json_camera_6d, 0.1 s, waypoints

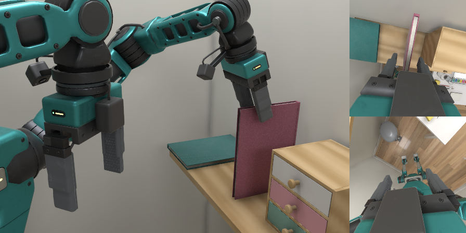R -110 83 480, 0 94 34, -40 31 -86, 94. L 168 -14 754, 33 84 43, 37 31 -88, 56. Camera 1522, 0 -94 -33
{"right": {"position": [-0.110, 0.083, 0.480], "rotation": [0.915, 0.138, -0.379, -0.403, 0.306, -0.862], "gripper": 0.094}, "left": {"position": [0.168, -0.014, 0.754], "rotation": [0.869, -0.448, 0.210, 0.370, 0.307, -0.877], "gripper": 0.056}}

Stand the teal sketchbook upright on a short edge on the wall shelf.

{"right": {"position": [-0.110, 0.083, 0.480], "rotation": [0.915, 0.137, -0.379, -0.404, 0.306, -0.862], "gripper": 0.094}, "left": {"position": [0.151, -0.052, 0.749], "rotation": [0.822, -0.496, 0.280, 0.465, 0.301, -0.832], "gripper": 0.062}}
